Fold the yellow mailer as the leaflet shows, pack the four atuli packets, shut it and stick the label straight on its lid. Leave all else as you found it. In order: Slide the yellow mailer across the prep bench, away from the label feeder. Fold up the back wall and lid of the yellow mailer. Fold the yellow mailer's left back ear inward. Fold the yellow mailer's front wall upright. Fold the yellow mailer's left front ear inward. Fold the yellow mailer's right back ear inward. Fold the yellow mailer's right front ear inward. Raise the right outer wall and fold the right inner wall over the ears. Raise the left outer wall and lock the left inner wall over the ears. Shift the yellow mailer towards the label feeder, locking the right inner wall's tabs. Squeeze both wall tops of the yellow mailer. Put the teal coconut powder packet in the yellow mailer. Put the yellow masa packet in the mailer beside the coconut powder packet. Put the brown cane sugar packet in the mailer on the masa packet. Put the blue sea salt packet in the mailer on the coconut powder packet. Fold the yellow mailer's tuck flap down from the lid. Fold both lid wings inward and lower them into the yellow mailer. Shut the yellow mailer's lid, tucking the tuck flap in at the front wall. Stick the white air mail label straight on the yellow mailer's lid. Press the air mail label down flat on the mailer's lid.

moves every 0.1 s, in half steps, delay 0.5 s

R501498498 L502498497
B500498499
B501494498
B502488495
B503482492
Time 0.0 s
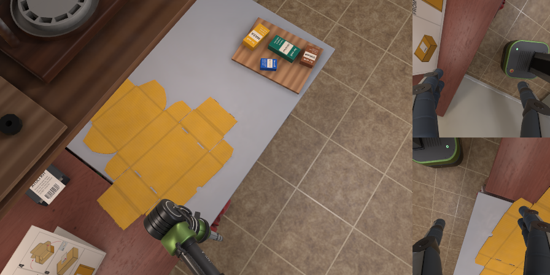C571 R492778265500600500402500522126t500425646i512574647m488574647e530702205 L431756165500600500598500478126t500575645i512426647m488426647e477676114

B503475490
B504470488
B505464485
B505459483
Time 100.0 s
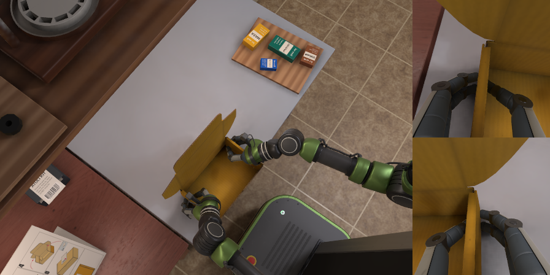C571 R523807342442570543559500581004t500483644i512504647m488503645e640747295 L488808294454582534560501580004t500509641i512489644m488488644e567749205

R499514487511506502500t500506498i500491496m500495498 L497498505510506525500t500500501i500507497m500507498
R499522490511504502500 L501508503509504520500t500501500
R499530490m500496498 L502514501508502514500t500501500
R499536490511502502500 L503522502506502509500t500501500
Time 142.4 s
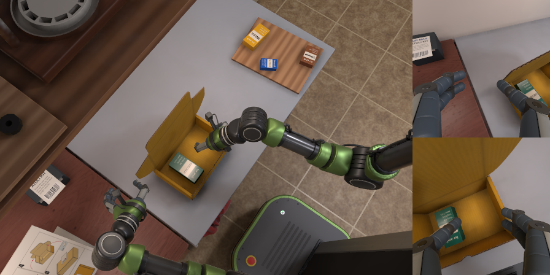C571 R506784347474591532584505554071t500455645i512543647m488543647e615750307 L440769295468569566590499544055t500537645i512464647m488464646e523745226

R564500657491556499500
R559500658491556499500
R555500660491556499500
R552498661492554497500
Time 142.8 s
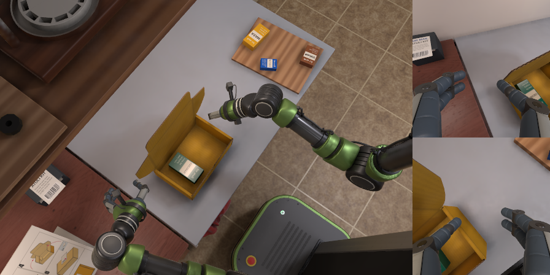C571 R519784370485593533596506526071t500455645i512543647m488544647e614750309 L440769295468569566590499544055t500537645i512464647m488464646e523745226

R552498661492554497500
R552498661492554497500
R552498661491556499500
R550498660491554499500
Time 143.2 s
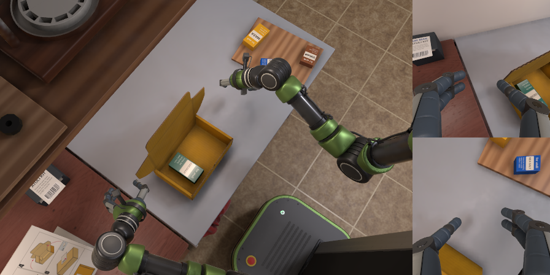C571 R530785396496595531600506495071t500455645i512543647m488544647e607749318 L440769295468569566590500544055t500537645i512464647m488464646e523745226

R549498654491552499500
R547496643492548497500
R534496607494536498500 L501498498
R522496566498524499500
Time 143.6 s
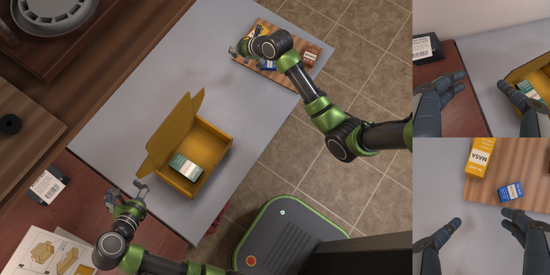C571 R538785422506597525593504464071t500455645i512543647m488544647e600744334 L440769295468569566590500544055t500537645i512464647m488464646e523745226

R511496528
R504496509
hold
hold
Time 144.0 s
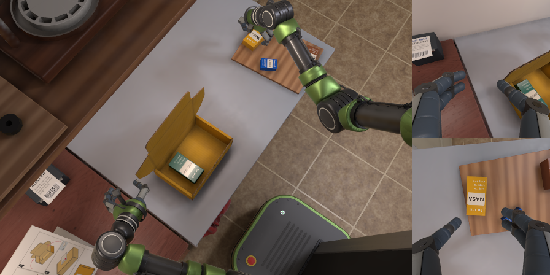C571 R546785447513598517579500439071t500455645i512543647m488544647e594734352 L440769296468569565590500544055t500537645i512464647m488464646e523745225

hold
hold
hold
R500498496
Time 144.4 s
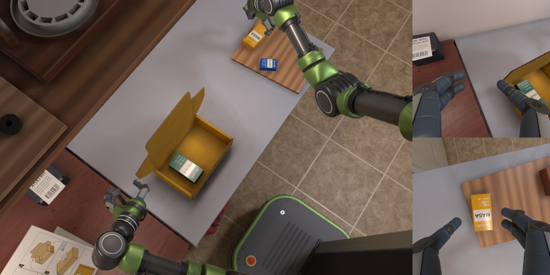C571 R548785453514598515574500433071t500455645i512543647m488544647e593732355 L440769295468569565590500544055t500537645i512464647m488464646e523745225

hold
R500498496
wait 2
R503532492
R503564488500498500500t500504500i500496500m500496500
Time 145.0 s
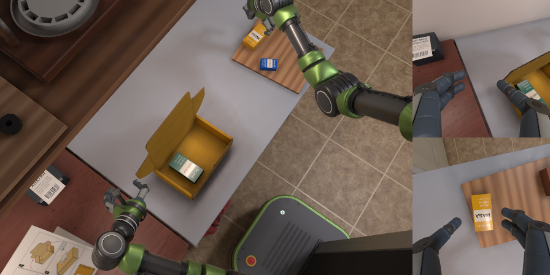C571 R548785453514598516574500433071t500455645i512543647m488544647e593732355 L440769295468569565590500544055t500537645i512464647m488464646e523745225

R504592486t500505500i500495500m500495500
R503594492t500505500m500495500
R503582495t500501500i500499500m500499500
R502564497t500505500i500497500m500496500
R502538497t500502500m500497500
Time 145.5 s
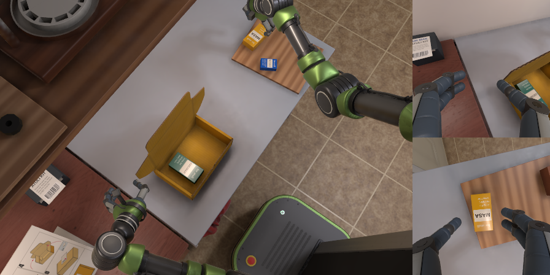C571 R548789452514598515574500433070t500456645i512543647m488543647e593733355 L440769295468569565590500544055t500537645i512464647m488464646e523745225

R501518498t500505500i500496500m500496500
R501504498t500510498i500492499m500493499
Rt500504500i500496500m500496500
Rt500499500i500495500m500495500
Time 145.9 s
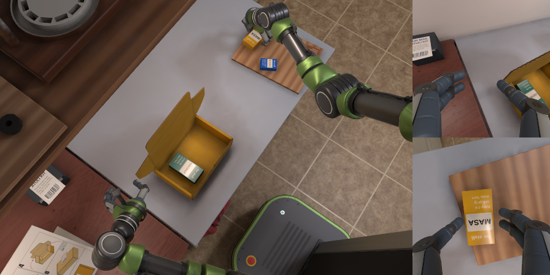C571 R549803451514598515575500434062t500460645i512539647m488539647e593732355 L440769295468569565590500544055t500537645i512464647m488464646e523745225

Ri500500501
hold
hold
Ri500500499
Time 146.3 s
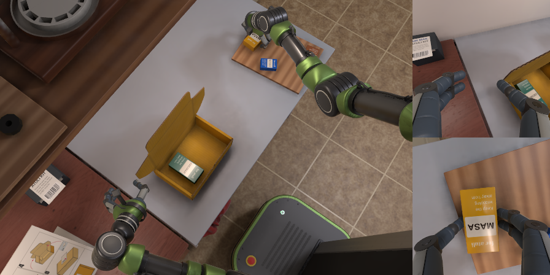C571 R549806451514598515575500434051t500467645i512534646m488537646e593732356 L440769295468569566590500544055t500537645i512464647m488464646e523745225

Rt500503500i500496499m500498500
Rt500509498i500492498m500493499
Rt500515497i500488498m500489499
Rt500515496i500488497m500487498
Rt500514497i500485497m500487498
Ri500484496
hold
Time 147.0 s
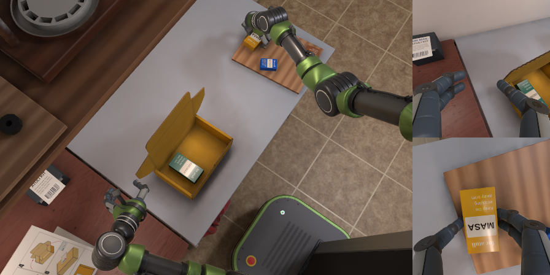C571 R549805451514598515575499434053t500465645i512532647m488537646e593732356 L440769295468569566590500544055t500537645i512464647m488464646e523745226

hold
R501460498
R499420497
R499388494502498501500
R497384482500494500500
R491398461500484500500
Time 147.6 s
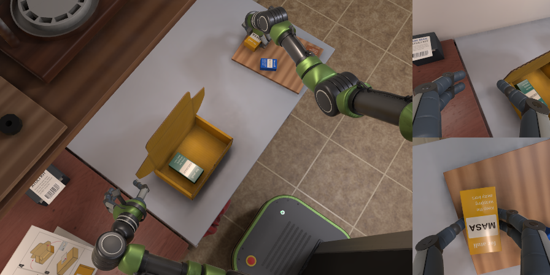C571 R549806451514598515575499434047t500469644i512532646m488533646e593732356 L440769295468569566590500544055t500537645i512464647m488464646e523745226

R485420438500476500500
R475446408500464500500
R469466381498454499500
R463482360498444499500
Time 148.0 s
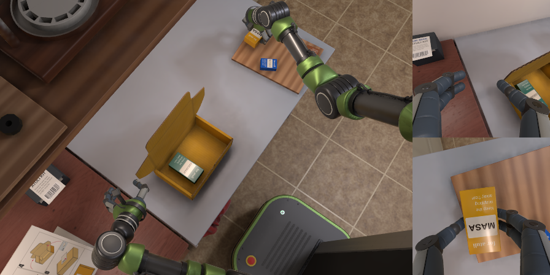C571 R548794451514598516575500434047t500468644i512531646m488532646e594734353 L440769296468569565590500544055t500537645i512464647m488464646e523745225

R460492349498440499500
R458496346500438500500
R456498345499438502500
R454500345499438502500
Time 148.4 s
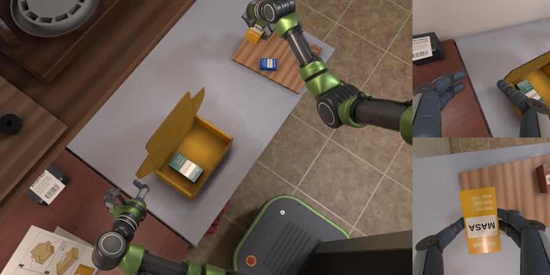C571 R545782441511598518584500446047t500468644i512531646m488532646e597739344 L440769295468569565590500544055t500537645i512464647m488464646e523745225

R451500346497438501500
R447500348498436499500
R440500351498436499500
R433500356497436501500
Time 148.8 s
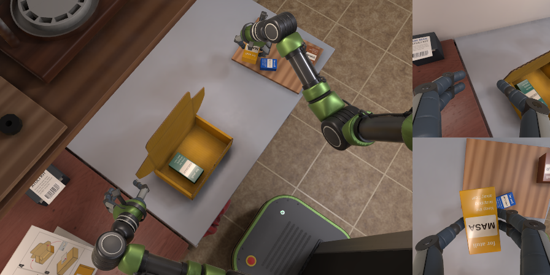C571 R539780417505598521597500476047t500468644i512531646m488532646e601746330 L440769295468569565590500544055t500537645i512464647m488464646e523745225

R426500359499438502500
R421500363499438502500
R416500364499438502500
R411500368497436501500
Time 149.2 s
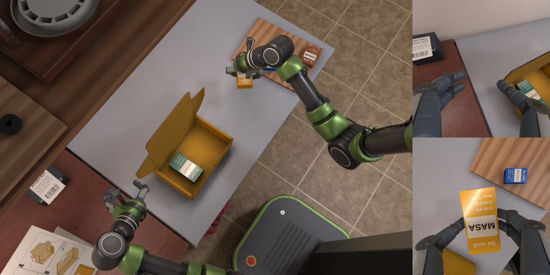C571 R530780392498598521599499511047t500468644i512531646m488532646e605748319 L440769295468569565590500544055t500537645i512464647m488464646e523745226

R407500370498436499500
R404500371498436499500
R410498377497440501500
R436498410497458501500
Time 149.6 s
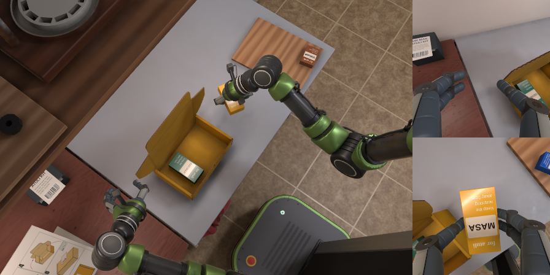C571 R516780366490598519587499549047t500468644i512531646m488532646e605749316 L440769295468569565590500544055t500537645i512464647m488464646e523745226

R466498450
R487498483499492502500
hold
hold
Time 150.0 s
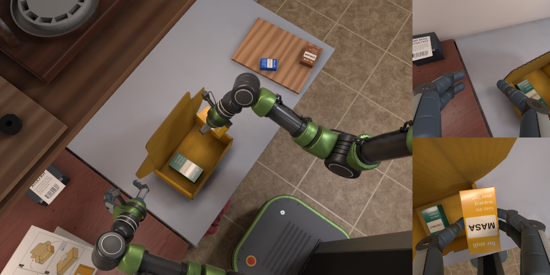C571 R500780345485598514564499577047t500468644i512531646m488532646e596747316 L440769295468569565590500544055t500537645i512464647m488464646e523745226

hold
R503498499
R503504499
R503530499
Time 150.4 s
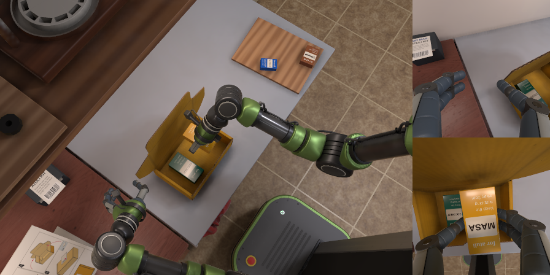C571 R496780339483598512556500583047t500468644i512531646m488532646e593746316 L440769295468569566590499544055t500537645i512464647m488464646e523745226

R503564499
R504588500
R504598500
R503596499
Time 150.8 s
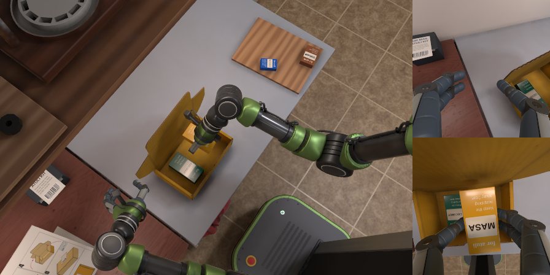C571 R496780339483598512556500583047t500468644i512531646m488532646e593746316 L440769295468569566590499544055t500537645i512464647m488464646e523745225

R503592499t500510498i500488498m500493499
R503576499t500503500i500496500m500498500
R503556499t500499500i500501500m500501500
R503530499t500498500i500502500m500502500
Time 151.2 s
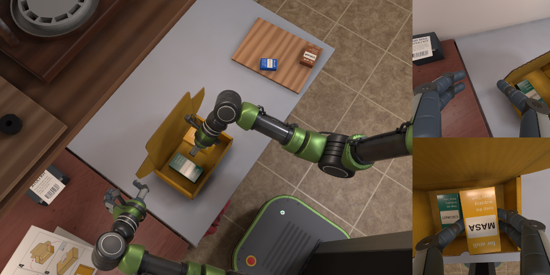C571 R496793339483598511556500583047t500468644i512531646m488532646e595747315 L440769295468569566590500544055t500537645i512464647m488464646e523745226

Rt500497500i500503500m500503500
Rt500496500i500504500m500504500
R503500499t500495500i500505500m500506500
Rm500506501
